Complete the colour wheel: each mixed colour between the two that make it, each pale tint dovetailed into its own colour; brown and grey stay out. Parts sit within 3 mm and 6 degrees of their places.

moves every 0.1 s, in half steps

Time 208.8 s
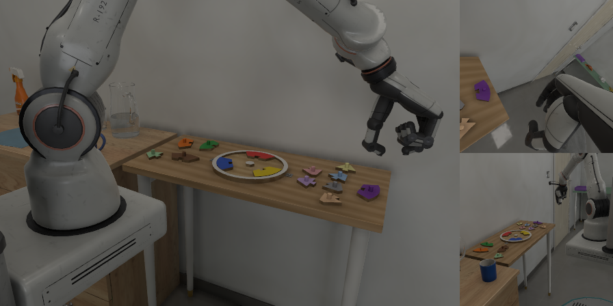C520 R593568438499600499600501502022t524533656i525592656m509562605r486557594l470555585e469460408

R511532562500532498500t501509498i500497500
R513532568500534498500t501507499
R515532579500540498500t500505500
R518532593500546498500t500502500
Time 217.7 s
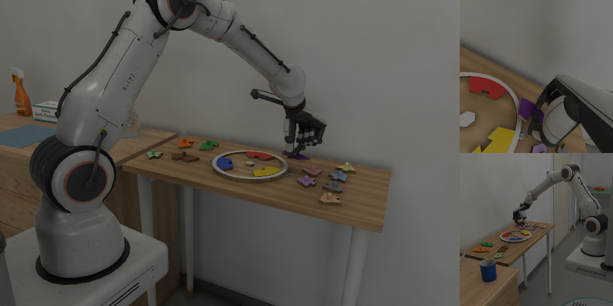C520 R555601525501600499560500580000t525551654i526580656m509564589r486560579l469560572e470492433

R439498529502448504500
R431498533502442502500
R424500537502438504500
R418500540502432504500
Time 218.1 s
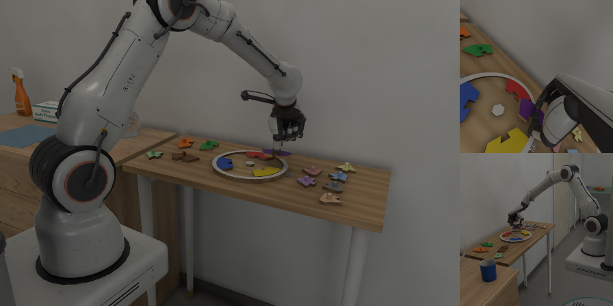C520 R541601533501600499522500598000t525551654i526580656m509564589r486560579l469560572e470493435

R412498544502426504500
R406496546502422504500
R408498544502424506500
R412502542502428506500
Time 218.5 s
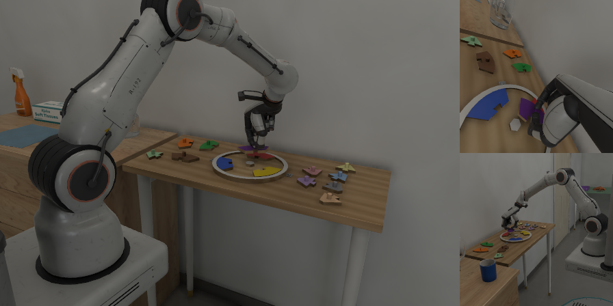C520 R522601542501600500467500594000t525551654i526580656m509564589r486560579l469560572e472498442

R418506540500432506500
R437512529500448504500
R461516518500466504500
R480514507500484504500
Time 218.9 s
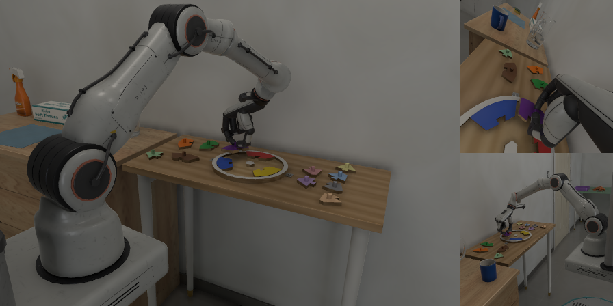C520 R509603549500600501433500574000t525551654i526580656m509564589r486560579l469560572e473506451

R492514502
R498510498500500502500
R500508498
hold
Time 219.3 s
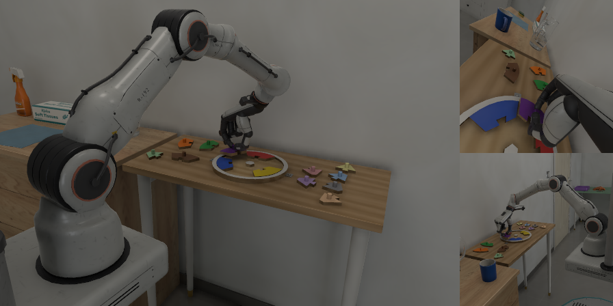C520 R507606550499600500431499573000t525551654i526580656m509564589r486560579l469560572e474508453

R500500498
hold
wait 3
R502502498502502498500
R502504498504502496500
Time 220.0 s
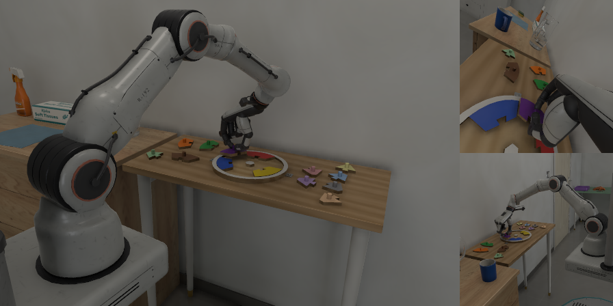C520 R508606550499600501432499573000t525551654i526580656m509564589r486560579l469560572e474508452

R502504500
R500504500
R500506500
R500504498
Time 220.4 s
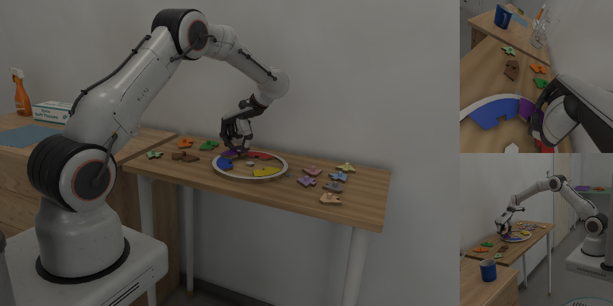C520 R508608550501600502432499573000t525551654i526580656m509564589r486560579l469560572e474507452

R500502496
R502502494
R502502496
R500504498
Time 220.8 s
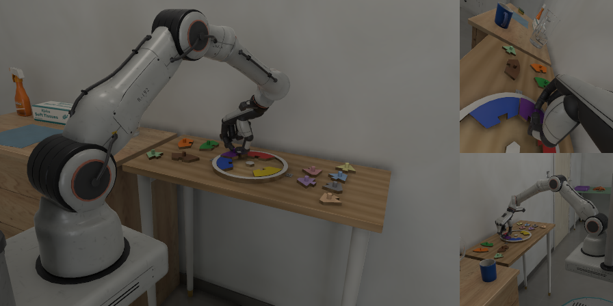C520 R508609550501600502432499573000t525551654i526580656m509564589r486560579l469560572e474508452

R498506500
R498506500
hold
hold
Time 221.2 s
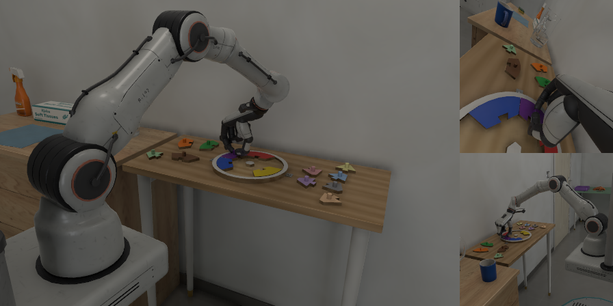C520 R508610550501600502432499573000t525551654i526580656m509564589r486560579l469560572e474508453

hold
R500498498
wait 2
R502498498
hold
R500498498
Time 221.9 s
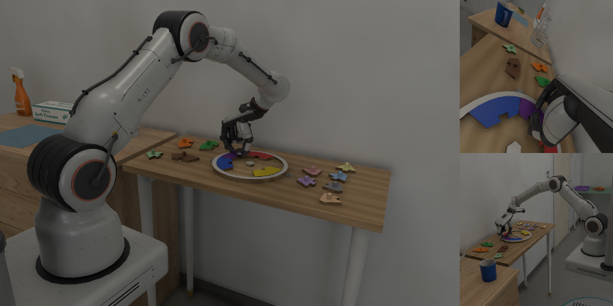C520 R509610550501600502432499573000t525551654i526580656m509564589r486560579l469560572e474508453

hold
Rt500505498i501495498
Rt500502499i500498499
R500496498t500499500i500501500
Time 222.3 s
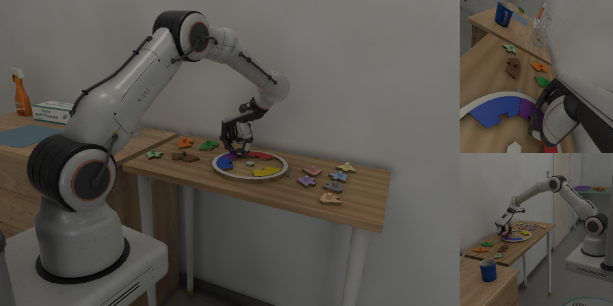C520 R508610550501600502432499573000t525551654i526580656m509564589r486560579l469560572e474508453

Rt500499500i500501500
Rt500498500i500502500
Rt500498500i500502500
Rt500494500i499507500m500499503r500499502l500499502
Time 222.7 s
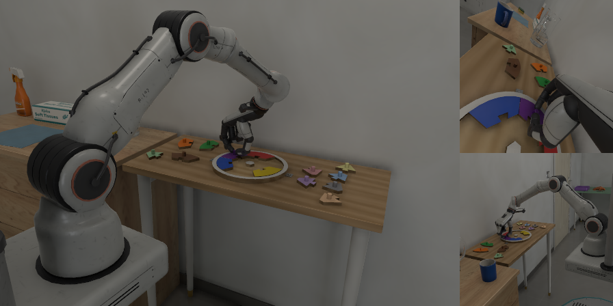C520 R509610550501600502432499573003t524549654i526583657m509564589r486560579l469560572e474508453

Rt500495500m500499508r500496504
Rm500497511r500498509l501497507
R500492498m500498510r500499506l502496506
R500484498m500500508r500500504l501498507
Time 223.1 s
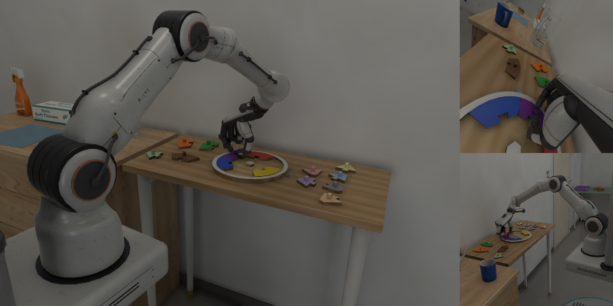C520 R509610550501600502432499573010t524544654i525589657m509561600r486557587l469556578e474508453

R500474498m500500503r500500503l500500504
R498468498500502500500m500501503l500501504
R494468504500508500500r500500503l501500503
R487470515500516500500m500501502r500500503
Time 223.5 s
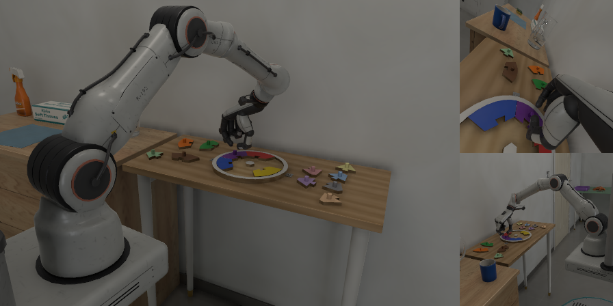C520 R508604550501600502434499575011t524544654i525589657m509562604r486557590l469556583e473506451

R471478531500532500500r500500503
R456486550500550500500r500500503
R448494558500558500500
R448496558500558498500
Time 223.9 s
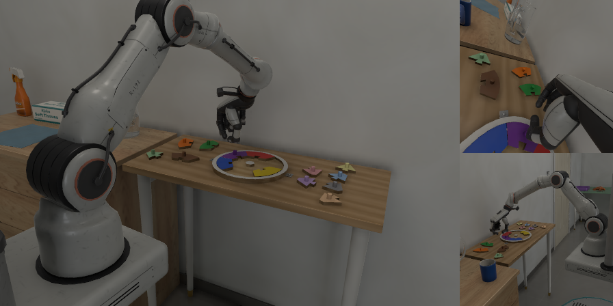C520 R500601560500600501461499592011t524544654i525589657m509562605r486557594l470556584e465500450

R452498554502556498500
R458496548502550498500
R464496542502544498500
R466498540502540498500
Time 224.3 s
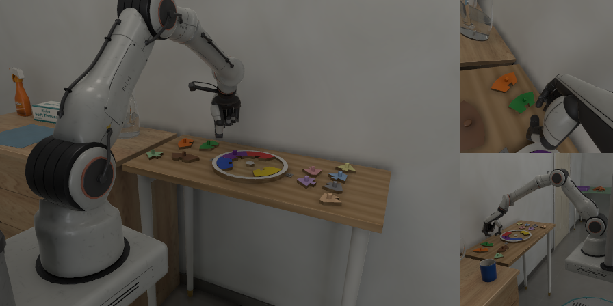C520 R492601571500600500499500600011t524544654i525589657m509562605r486557594l470556584e456497452

R468504537502536498500
R470506535502534496500
R477510527502528496500
R483514519502520498500
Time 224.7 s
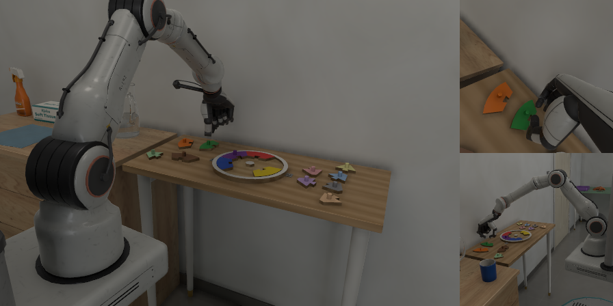C520 R486602579500600500523500597011t524544654i525589657m509562605r486557594l470556584e451498455

R490518508502510498500
R496516502
R500514498
R500510498500500500500
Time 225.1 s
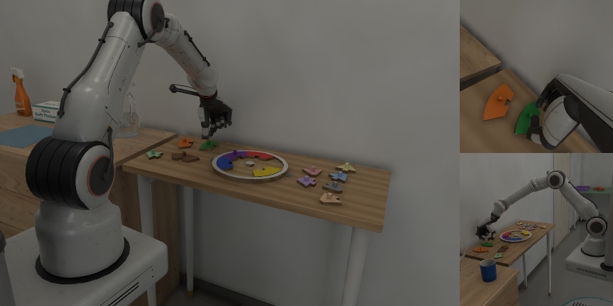C520 R484606580501600500528499596011t524544654i525589657m509562605r486557594l470556584e450500457

hold
R500500498
hold
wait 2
R500504496
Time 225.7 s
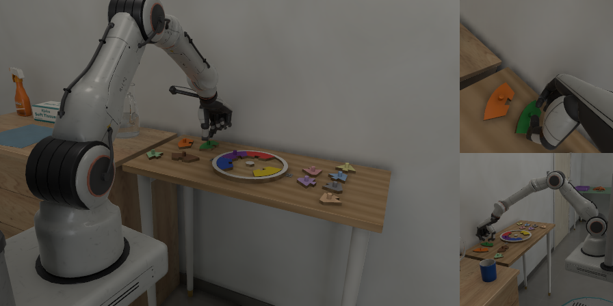C520 R484607580501600500528500596011t524544654i525589657m509562605r486557594l470556584e450500457

R500512496502500500500
R498518496
R500516496t500503501i500497500
R500512498t500505501i501495500
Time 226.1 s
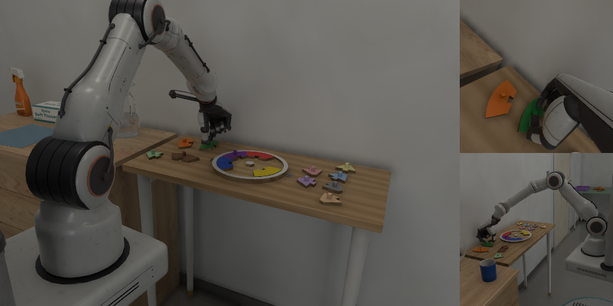C520 R484611580501600501528499596010t524544654i525589657m509562605r486557594l470556584e450501458

R500506498i501495500
Rt500504500i501494500
Ri500495500
Rt500503500i500495500
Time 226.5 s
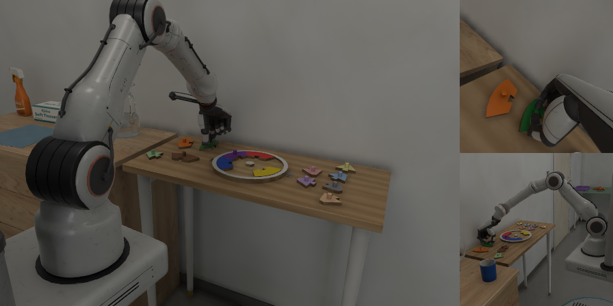C520 R484612580501600501528499596002t524549655i526582657m509562605r486557594l470556584e451501458

Rt500503500i500498500
Rt500501498i500497498r500500499
Rt501503497i501495497m500500496r500500496l500500497
Rt501506496i502492495l501500496
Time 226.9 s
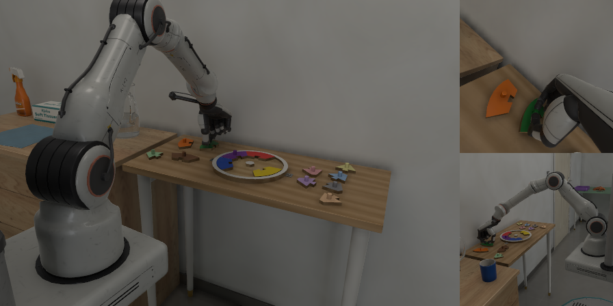C520 R484612580501600501528499596000t524550654i526580657m509562604r486557593l470556584e451501458

Rm500500495r500500496
Rt501507497i501493497m500500495r500500496l501501496
R502492498r500500496
R502484498m500500496r500500496l500501497
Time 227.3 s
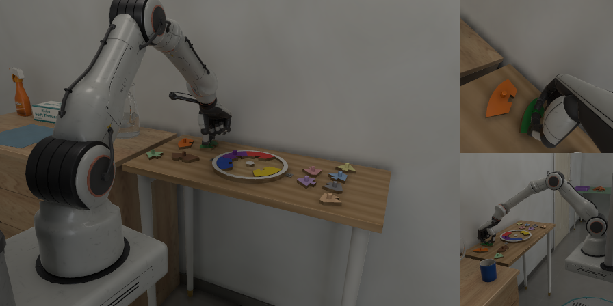C520 R484612580501600501528499596000t525550654i526579656m509562598r486557587l470557578e451501458

R500472496m500500496r499501496l500501497
R500464494500498500500
R505460488500492500500m500500496r500501496l500501497
R511464477500486500500m500500496l500501497
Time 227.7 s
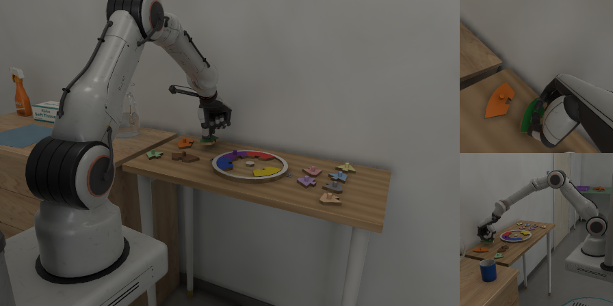C520 R484605579501600501526499597000t525550654i526579656m510562593r486558583l470558575e450498455

R516472463500478502500m500501496r500501497
R520480451498470502500
R522488445500466502500r499502499l500501499
R523494441500462502500
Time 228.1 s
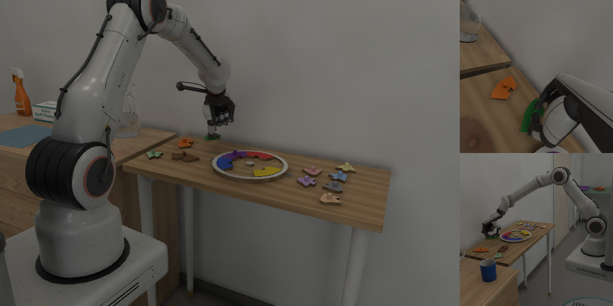C520 R488601570501600501506499600000t525550654i526579656m510563589r486559580l469559573e453494449

R525498437500460502500
R529500431498456502500m500501499r500502499
R531500423498452502500
R536498414498446502500
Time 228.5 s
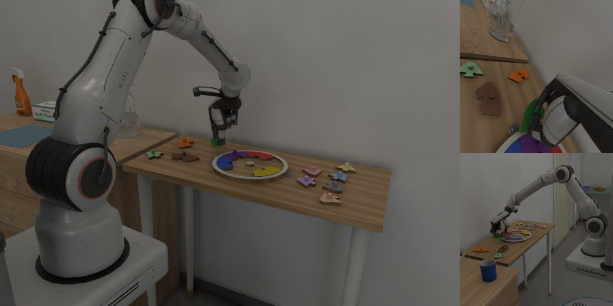C520 R494601555502600502473499596000t525550654i526579656m510564589r486561580l469560572e458492444

R540498402498438502500
R543500392498430504500
R545500386496426504500
R547500388496428502500
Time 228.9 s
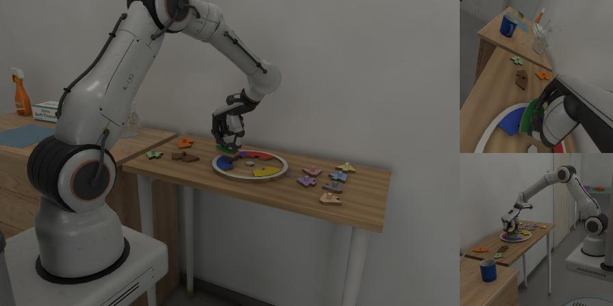C520 R502601534501600504430498571000t525550654i526579656m510564589r486561580l469560572e467494440

R545504394496432502500
R538510404494440502500
R527516429492456502500
R516518457492472502500
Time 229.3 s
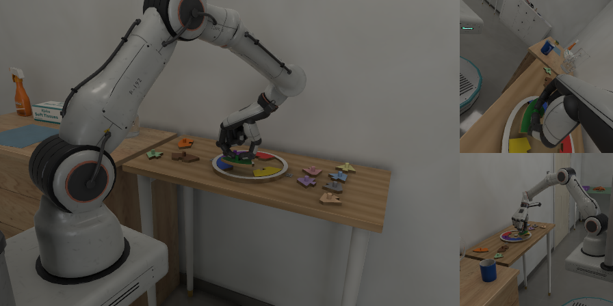C520 R509602514500600504407499536000t525550654i526579656m510564589r486561579l469560572e474497439

R509518478494486500500
R504516490
R498510496
R498506498
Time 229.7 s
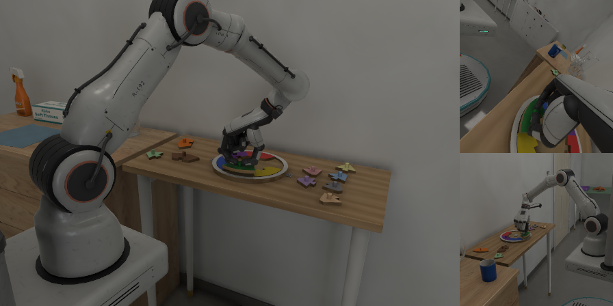C520 R511606512500600502405499530000t525550654i526579656m510564589r486561579l469560572e475499441

R500504498498500500500
hold
hold
hold
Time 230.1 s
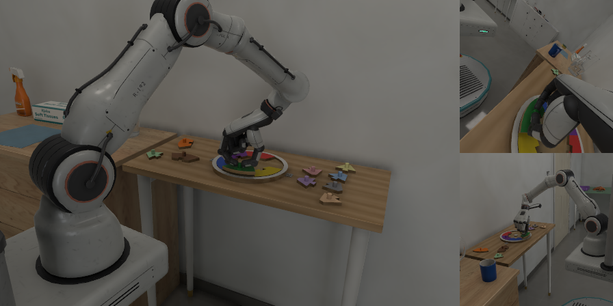C520 R511607512499600501405499530000t525550654i526579656m510564589r486561579l469560572e476500441

R498500498500502502500
R500504500500504502500
R500506500
R498504500
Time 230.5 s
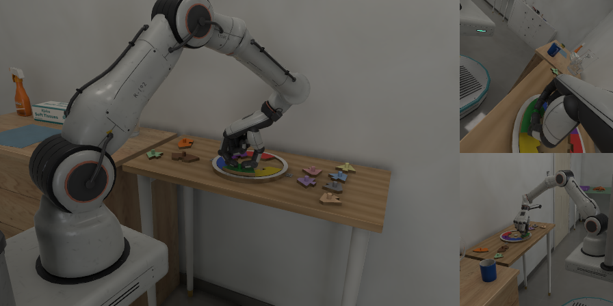C520 R511608512499600501405498532000t525550654i526579656m510564589r486561580l469560572e476500441

R498504500
R498504500
R500502500
R500500500
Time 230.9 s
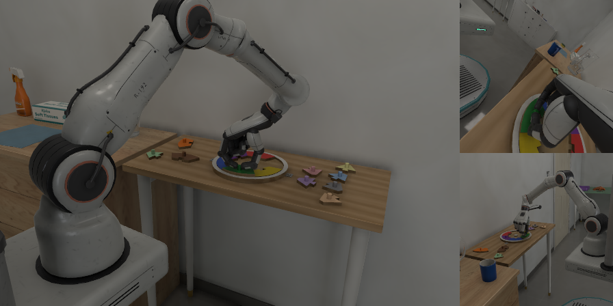C520 R511609512499600501405498532000t525550654i526579656m510564589r486561579l469560572e477501442

R500502500
R500506498
R500506498
R500506496
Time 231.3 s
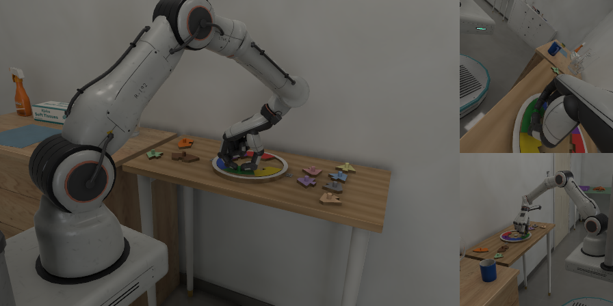C520 R511610512499600501405498532000t525551653i526579656m510564589r486561579l469560572e477501442

hold
hold
R500500498t500506498
hold
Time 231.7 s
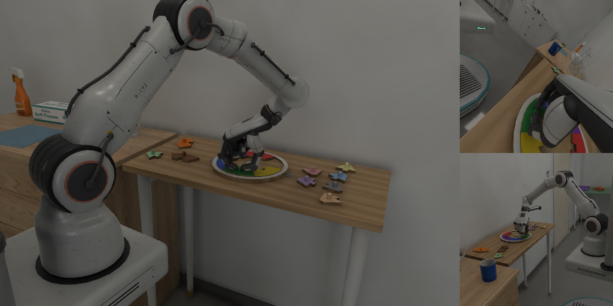C520 R511610512499600501405498532000t524550654i526579656m510564589r486561579l469560572e477501442

hold
hold
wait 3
R500488498502500504500
R500478500506500508500
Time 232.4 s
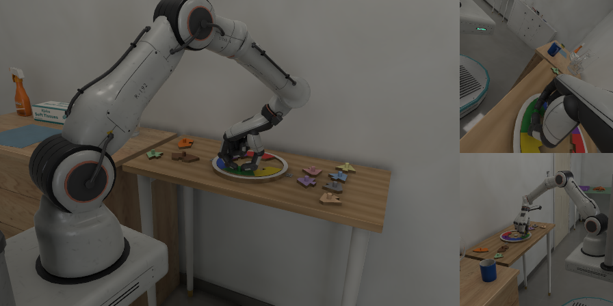C520 R511609512497600503405496532000t524550654i526579656m510564589r486561579l469560572e477501442

R500480500506500510500
R498490500506500510500
R498500498
R500504498
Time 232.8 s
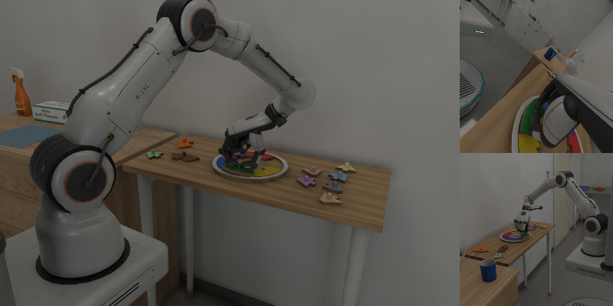C520 R510608512492599506406490531000t524550654i526579656m510564589r486561579l469560572e479502441

R500508498498500498500
R500512500494500492500
R498510500494500490500
R498504498496500490500
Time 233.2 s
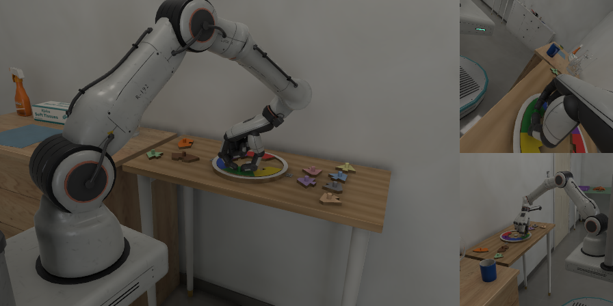C520 R511610512496600502405496532000t524550654i526579656m510564589r486561579l469560572e478502442

R498500498498500494500
R498500498
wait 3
R500498498t501503499i501496498
R500496498t500501500i500499500
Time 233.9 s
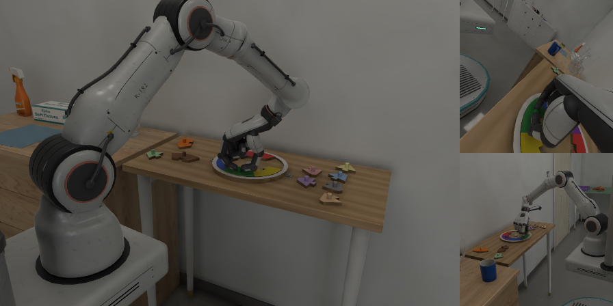C520 R510611512498600502405498532000t524550654i526579656m510564589r486561579l469560572e477501442

Rt500499500i500501500
Rt500498500i500502500
Rt500498499i500502499
Rt500497499i500503499
Rt500494500i499508500m500498506r500497504l501497503
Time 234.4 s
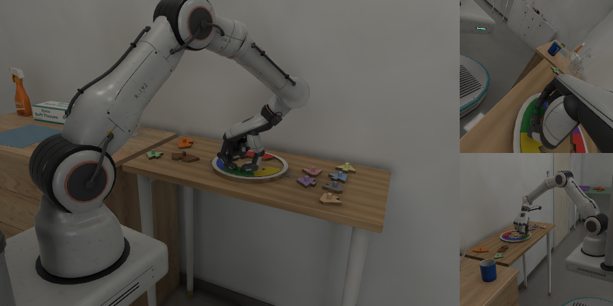C520 R511610512498600502405498532005t524547654i526582656m510564589r486561579l469560572e477501442

Rt500497501m500497510r500495505l500498504
R498492498m499498512r500498509l501497508
R500484498m499500509r500499505l501499505
R500472500m499500507r500500504l501499503
